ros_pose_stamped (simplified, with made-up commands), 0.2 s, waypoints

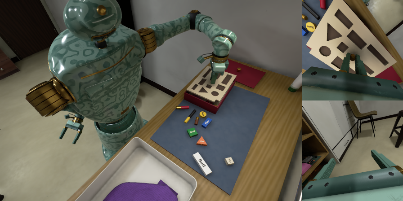R -132 -323 497, 36 -89 -28, -93 -36 -4, 110. L 460 381 834, 0 0 -100, -55 84 0, 16. Base. Camera 657 -242 1367, -50 45 -74, 74 67 -9
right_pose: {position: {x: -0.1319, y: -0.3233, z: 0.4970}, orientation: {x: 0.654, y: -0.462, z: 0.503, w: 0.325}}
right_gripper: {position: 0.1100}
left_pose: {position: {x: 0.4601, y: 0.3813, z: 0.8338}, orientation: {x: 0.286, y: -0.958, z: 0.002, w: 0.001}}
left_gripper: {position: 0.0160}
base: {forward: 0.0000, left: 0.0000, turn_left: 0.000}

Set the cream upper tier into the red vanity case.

right_pose: {position: {x: -0.1319, y: -0.3234, z: 0.4969}, orientation: {x: 0.654, y: -0.462, z: 0.503, w: 0.325}}
left_pose: {position: {x: 0.4604, y: 0.3814, z: 0.8313}, orientation: {x: 0.291, y: -0.957, z: 0.002, w: 0.000}}
left_gripper: {position: 0.0004}
base: {forward: 0.0002, left: 0.0004, turn_left: 0.000}
